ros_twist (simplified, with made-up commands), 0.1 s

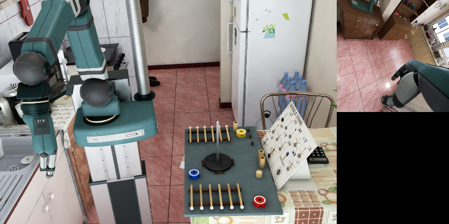R 500 -96 686, -24 -26 -94, 93 22 -30, 31, tips 15 15 124, 15 78 125, 6 44 75. Base. Camera 1209 153 1192, -87 8 -50, 13 99 -8

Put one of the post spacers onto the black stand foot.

twist: {linear: {x: 0.000, y: 0.000, z: 0.000}, angular: {x: 0.00, y: 0.00, z: 0.00}}
gripper: {position: 0.031}
thumb: {thumb_x: 0.000, thumb_y: 0.000, thumb_z: 0.000}
index: {index_x: 0.000, index_y: 0.000, index_z: 0.000}
middle: {middle_x: 0.000, middle_y: 0.000, middle_z: 0.000}
cmd_vel: {linear: {x: -0.004, y: 0.000}, angular: {z: -0.02}}
